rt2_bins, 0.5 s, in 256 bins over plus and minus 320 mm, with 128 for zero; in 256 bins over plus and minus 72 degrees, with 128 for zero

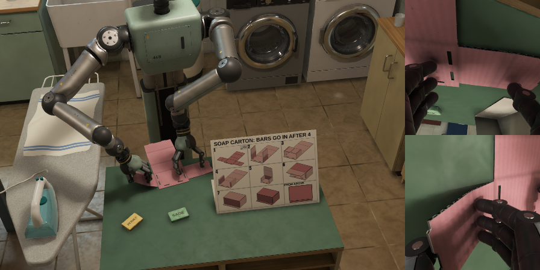R 454 -221 33, -1 40 -92, -5 92 40, 5, tips 0 -11 141, 23 13 144, 0 12 145, -23 12 144. L 445 -15 30, 50 0 -87, -7 100 -3, 90, tips 0 54 145, 23 -52 147, 0 -53 147, -23 -53 147. Base. Camera 1971 -324 1561, -73 18 -66, 27 96 -4

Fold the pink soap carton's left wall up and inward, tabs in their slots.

0 128 131 129 92 126 128 254 128 129 128 128 127 128 128 127 128 128 128 128 128 128 128 128 128 128 72 128 128 128 128 127 127 128 128 128 128 128 128 128 128 128
